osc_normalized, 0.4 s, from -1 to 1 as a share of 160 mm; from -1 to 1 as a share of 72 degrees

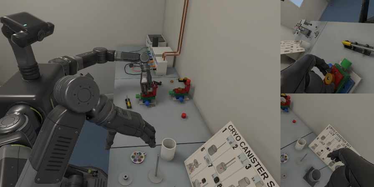R 381 -305 358, 0 0 -100, 98 20 0, 96, tips 15 -12 123, 21 106 124, 4 106 125, -13 107 122, -28 104 102. L 509 351 82, 24 -5 -97, 25 97 1, 26, tips 17 -27 124, 24 -68 126, 6 -69 125, -10 -40 62, -22 -40 56. Base. Camera 382 -626 746, 7 82 -57, 100 -8 2

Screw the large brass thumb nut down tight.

[0.000, -0.001, 0.000, 0.000, 0.000, 0.000, -1.00, 0.000, 0.000, 0.000, 0.000, 0.000, 0.000, 0.000, 0.000, 0.000, 0.000, 0.000, 0.000, 0.000, 0.000, 0.000, 0.006, -0.001, -0.008, 0.000, 0.002, -0.286, 0.48, -0.001, 0.017, 0.002, 0.002, -0.005, -0.004, -0.002, 0.011, -0.001, 0.000, 0.001, 0.008, 0.000, 0.000, 0.000, 0.000, 0.000, 0.000]
